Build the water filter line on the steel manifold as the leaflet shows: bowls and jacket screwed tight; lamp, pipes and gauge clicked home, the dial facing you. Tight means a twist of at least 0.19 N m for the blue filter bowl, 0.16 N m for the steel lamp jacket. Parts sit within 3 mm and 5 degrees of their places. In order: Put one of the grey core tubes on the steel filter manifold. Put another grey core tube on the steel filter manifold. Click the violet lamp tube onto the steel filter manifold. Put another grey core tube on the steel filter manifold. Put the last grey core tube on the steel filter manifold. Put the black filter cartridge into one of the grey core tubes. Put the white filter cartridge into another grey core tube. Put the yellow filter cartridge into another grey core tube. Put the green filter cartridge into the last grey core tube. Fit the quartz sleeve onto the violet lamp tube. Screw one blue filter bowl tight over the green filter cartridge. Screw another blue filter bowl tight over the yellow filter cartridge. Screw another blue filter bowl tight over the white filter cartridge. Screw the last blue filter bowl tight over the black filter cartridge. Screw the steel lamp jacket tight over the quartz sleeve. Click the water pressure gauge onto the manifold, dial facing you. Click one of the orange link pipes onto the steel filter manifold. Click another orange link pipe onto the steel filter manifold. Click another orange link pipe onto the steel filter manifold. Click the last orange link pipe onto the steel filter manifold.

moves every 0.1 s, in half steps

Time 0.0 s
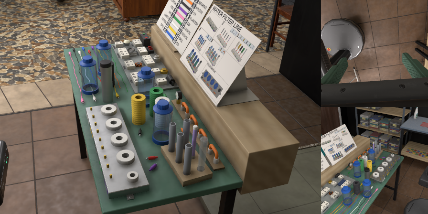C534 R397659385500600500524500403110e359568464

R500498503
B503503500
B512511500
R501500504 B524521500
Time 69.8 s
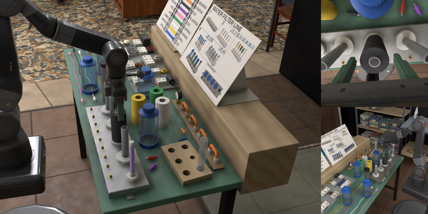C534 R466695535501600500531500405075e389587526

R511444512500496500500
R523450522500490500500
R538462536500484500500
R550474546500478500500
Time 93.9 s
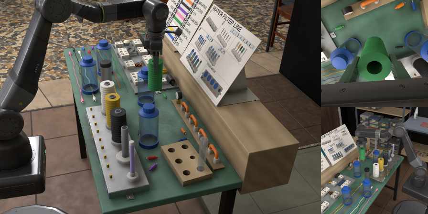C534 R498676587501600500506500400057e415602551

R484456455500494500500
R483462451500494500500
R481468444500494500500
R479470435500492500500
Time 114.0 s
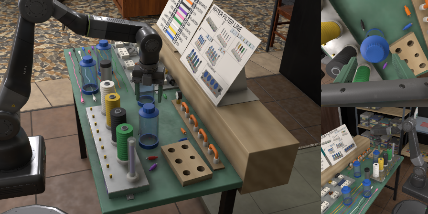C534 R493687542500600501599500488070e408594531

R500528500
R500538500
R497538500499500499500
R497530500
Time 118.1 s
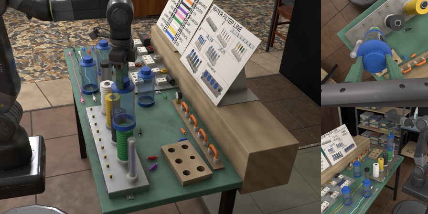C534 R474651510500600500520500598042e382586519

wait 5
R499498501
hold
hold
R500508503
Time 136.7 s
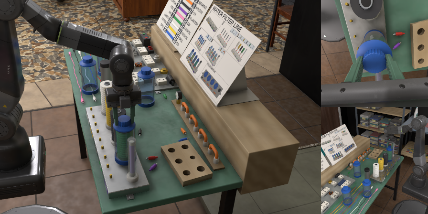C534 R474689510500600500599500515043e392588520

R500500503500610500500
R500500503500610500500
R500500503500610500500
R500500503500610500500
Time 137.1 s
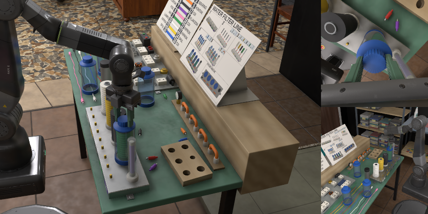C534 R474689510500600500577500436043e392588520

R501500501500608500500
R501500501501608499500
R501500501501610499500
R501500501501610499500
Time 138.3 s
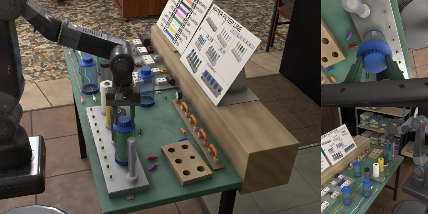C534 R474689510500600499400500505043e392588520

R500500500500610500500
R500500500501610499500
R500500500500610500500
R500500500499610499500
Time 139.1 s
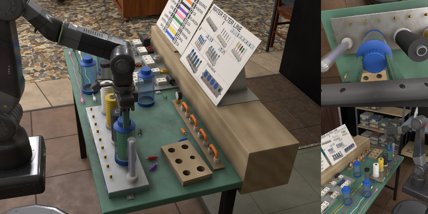C534 R474689510499600500471500596043e393588520

hold
R500498500499500499510
hold
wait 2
R497500500500476500500
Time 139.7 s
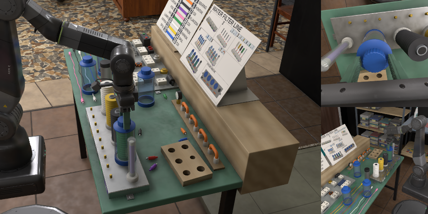C534 R474689510500600500471500596053e393588520

R497500500500432500500
R497500500500400500500
R499500501500392500500
R499498501500392500500
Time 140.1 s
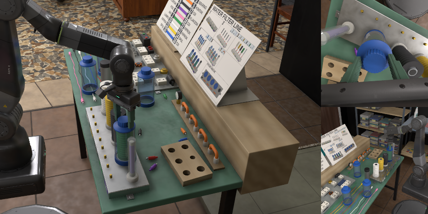C534 R474689510500600500419500558053e393588520

R500498500500392500500
R499500499500390500500
R497500500500390500500
R499498501500416500500
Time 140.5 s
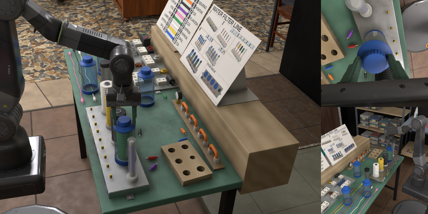C534 R474689510500600500402500479053e392588520

R499498501500460500500
hold
hold
R499500499500502500484
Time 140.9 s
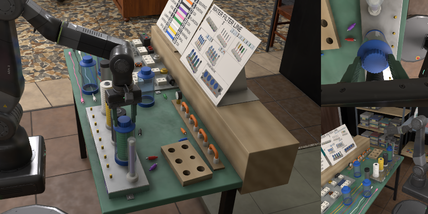C534 R474689510500600500408500462053e392588520

hold
R499498501500500500500
R499498501
hold
hold
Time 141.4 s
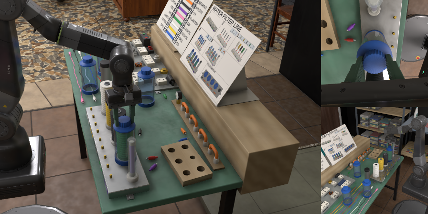C534 R474689510500600500408500462043e392588520

R499498501500522500492
R499498501500562500500
R499500501500588500500
R500500503500596500500
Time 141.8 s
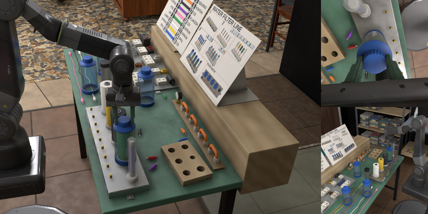C534 R474690510500600500400500501043e392588520

R501500501500592500500
R501498501500582500500
R501498501500570500500
R501498501500556500500
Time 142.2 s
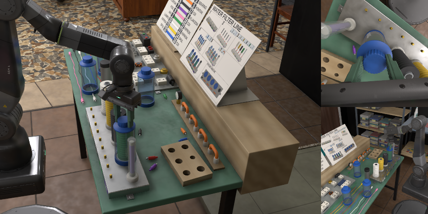C534 R474690510500600500420500559043e393588520

R501498501500546500500
R501498501500538500500
R501498501500532500500
R501498501500526500500
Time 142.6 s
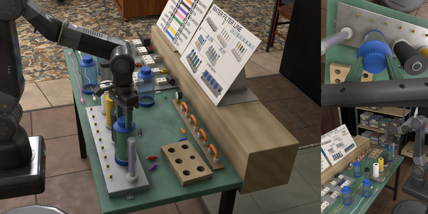C534 R474690510499600500440500580043e393588520

R501498501499518499500
R500498500499512499500
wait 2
R500498500500506500519
hold
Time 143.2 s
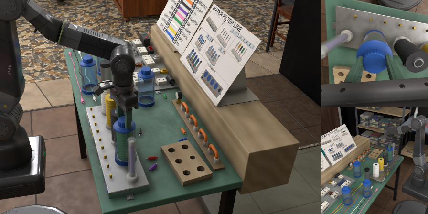C534 R474690510499600499445500583043e393588520

hold
hold
hold
hold
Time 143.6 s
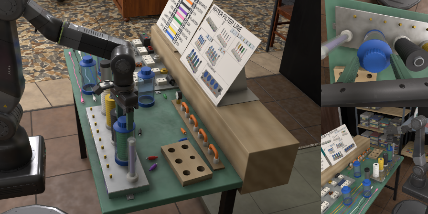C534 R474689510499600499447500584062e393588520

hold
hold
R497484500
R499470501
R500462506
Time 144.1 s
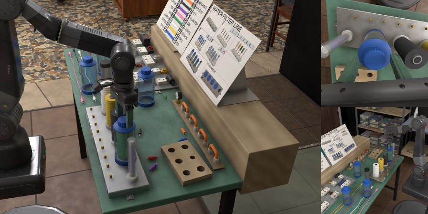C534 R474686510499600500447500585062e392588520

R499462514500498500508
R501472531500492500500
R505486550500482500500
R510496567501464499500
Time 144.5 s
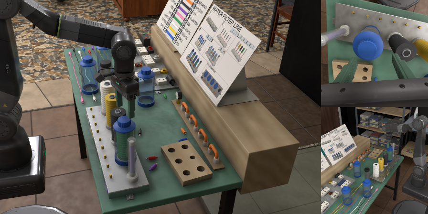C534 R475680517499600499441500581070e389587521

R511500577501448499500
R509500578500438500500
R508500577500432500500
R509502575501432499500
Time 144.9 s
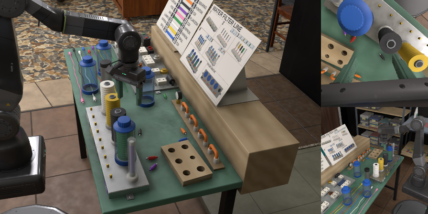C534 R477681534500600499412500547070e391588526

R511502574503432500500
R511502574501432501500
R511500574501432499500
R508500574501432499500
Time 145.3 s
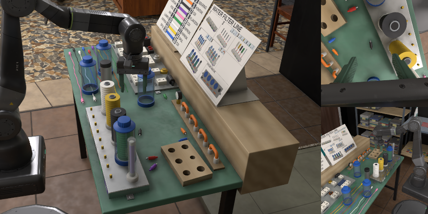C534 R479681551500600500400500496070e395589531

R508500574500432500500
R509502573501432501500
R509500573503432500500
R509500573501432499500
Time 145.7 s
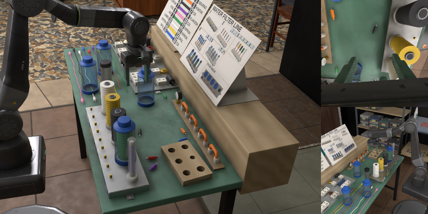C534 R482682567500600500416500446070e399592537

R508500574501432499500
R509502573500432500500
R509500573500432500500
R509500573501432501500
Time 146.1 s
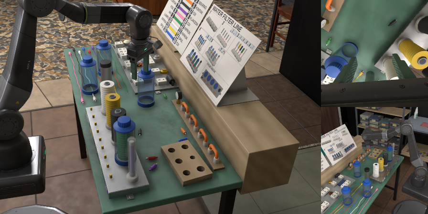C534 R484682584500600500454500411070e404595546

R508500571503432500500
R508502571501430499500
R508500574501432499500
R508500574500442500500
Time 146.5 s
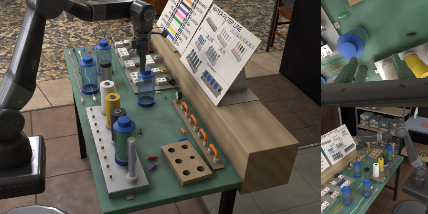C534 R486682600500600500505501400070e409600554

R508502568500454500500
R506506557500470500500
R505510544501484499500
R503514524
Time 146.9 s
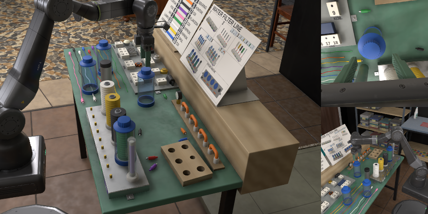C534 R488684614500600500530500405070e412606563

R501516510
R499510501
hold
hold
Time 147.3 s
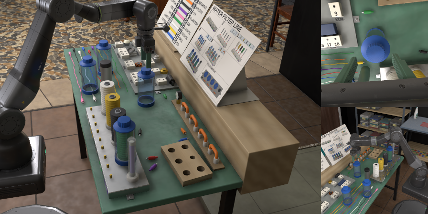C534 R488687615500600500530500405070e413607564

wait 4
R499496496
hold
R499498496
hold
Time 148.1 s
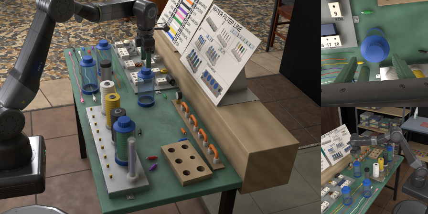C534 R488686615500600500530500405070e413606564

hold
R500512497
R500526497500498500500
R500536497
R499538496
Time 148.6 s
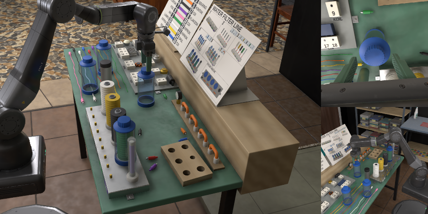C534 R488692615500600500531500405070e414607565

R499532496
R497522497
R499510499
hold
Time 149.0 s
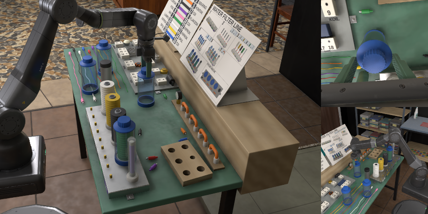C534 R488697614500600500531500405070e415608565

hold
R499498499500500500466
hold
hold
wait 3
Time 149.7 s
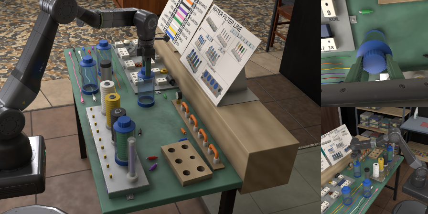C534 R488697615500600500531500405043e415609566

hold
hold
hold
R497498497500500500490
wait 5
R500484497
R500468497500498500500
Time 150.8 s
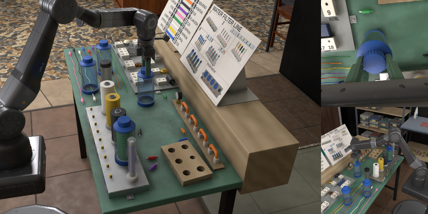C534 R488696614500600500531500405043e415608565

R497448497500494500500
R496434496500486500500
R496430493500474500500
R494432487500462500500
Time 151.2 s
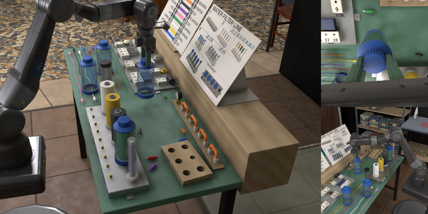C534 R488684614500600500542500409043e413606563

R491432481500454500500
R486432475500448500500
R483436469500446500500
R479442465500448500500
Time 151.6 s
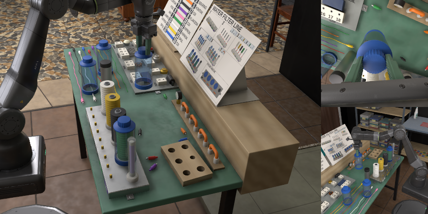C534 R485669609500600500573500432043e408601558

R478448461500450500500
R475450455500448500500
R473454449500446500500
R467458443500444500500
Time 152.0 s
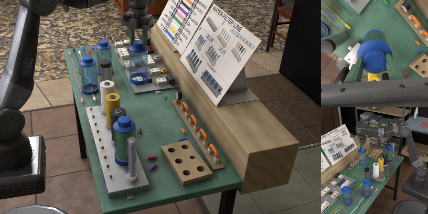C534 R480659600500600500594500466043e402596550

R465462440500442500500
R463464436500440500500
R462466432500438500500
R461468430500436500500
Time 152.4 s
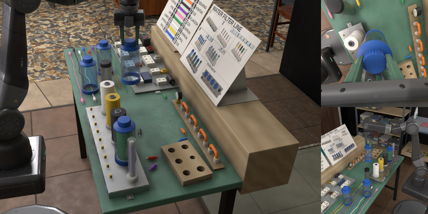C534 R472651586500600500599500511043e392590540

R459470429500434500500
R459470429500436500500
R459474432499440501500
R463482436499446501500
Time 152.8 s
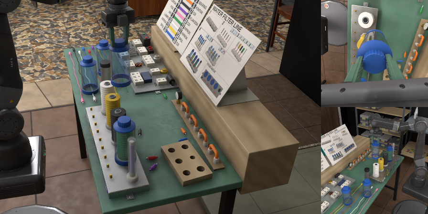C534 R464646571500600500583500556043e381586529

R470494446500460500500
R475504455500474500500
R480518467500484500500
R485526478500492500500
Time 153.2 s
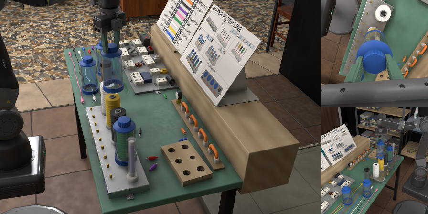C534 R458647561500600500568500574043e374585523

R492526488
R496520496
hold
R500500500
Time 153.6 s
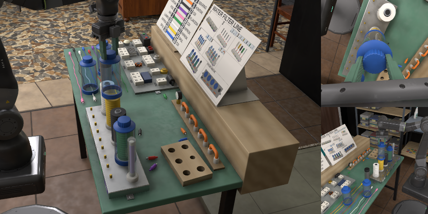C534 R458651559499600500567500574043e373585523

hold
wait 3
R497500500
R499500501
hold
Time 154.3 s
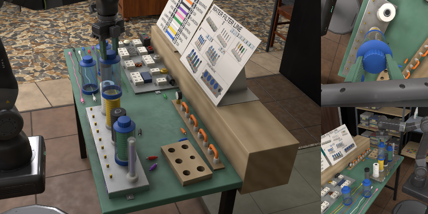C534 R458652559499600500567500574043e373585523

hold
hold
R499508499
R499520499499500499500
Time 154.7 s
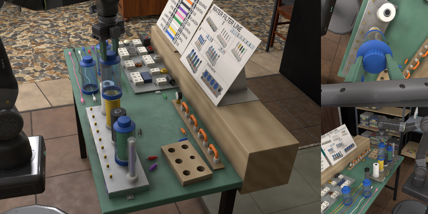C534 R458653559499600500567501574043e373585523

R500528500
R499536501
R499552499
R499568499
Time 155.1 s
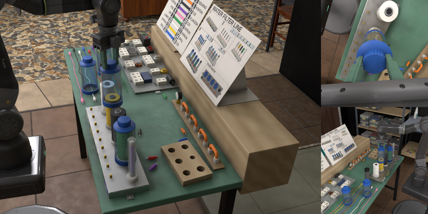C534 R458663559500600499567500574043e374585523

R499574499
R499572499
R499562499
R499552499
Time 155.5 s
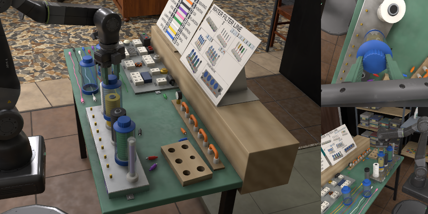C534 R458679559500600499567501574043e378586526

R499540499
R499530499
R500522500
R499518499
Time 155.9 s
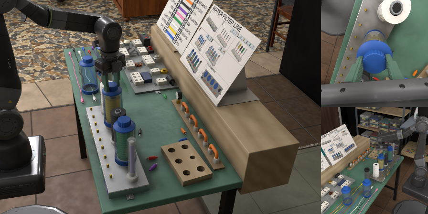C534 R458686560500600499567501574043e381586528

R497514500
R499510499
R500506500
hold
hold
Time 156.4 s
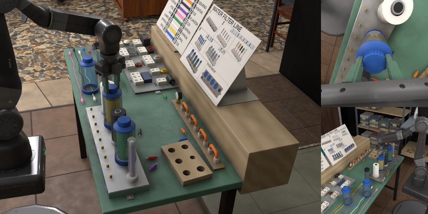C534 R458687560500600499567500574043e382586528

R499502499500544500500
R499504499500588500500
R499504499500602500500
R499502499500604500500
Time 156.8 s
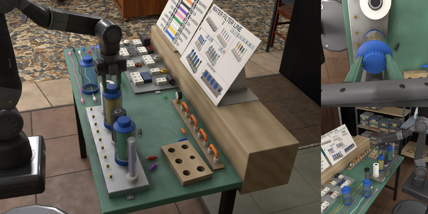C534 R458688560500600499595500532043e382586528

R499502499500604500500
R499502499500604500500
R499502499500606500500
R499502499500606500500
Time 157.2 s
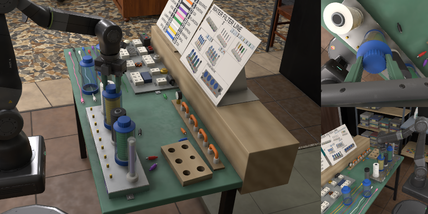C534 R458688560499600500589500455043e382586528

R499502499500604500500
R499502499500604500500
R499502499500606500500
R499502499500606500500
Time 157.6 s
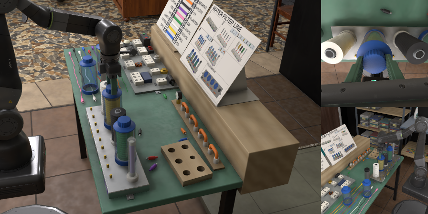C534 R458688559499600500530500405043e382586528

R499502499500604500500
R500502500500604500500
R500502500500604500500
R500502500500604500500
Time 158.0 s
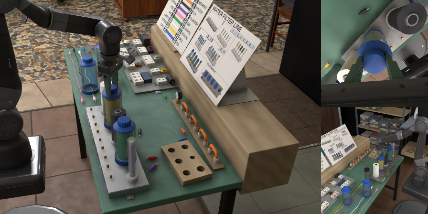C534 R458688559500600501454500411043e382586528

R500502500500606500500
R500502500500606500500
R500502500500604500500
R500502500500604500500
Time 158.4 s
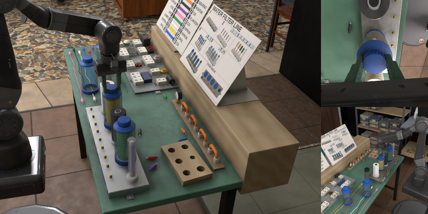C534 R458688559500600501405500470043e382586528

R500502500500606500500
R500500500500606500500
R500500500500604500500
R500500500500596500500
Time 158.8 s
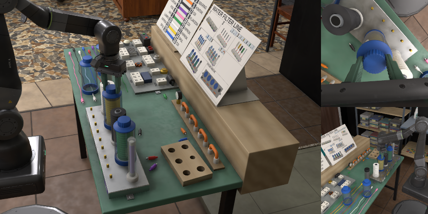C534 R458688559501600500412500548043e382586528

R500500500500560500500
hold
hold
R500500500500500500500
hold
R500502500500500500511
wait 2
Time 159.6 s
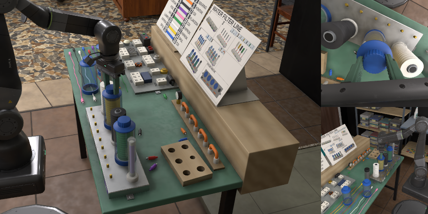C534 R458688559501600500428500569043e382586528

hold
hold
hold
R499498499500492500500
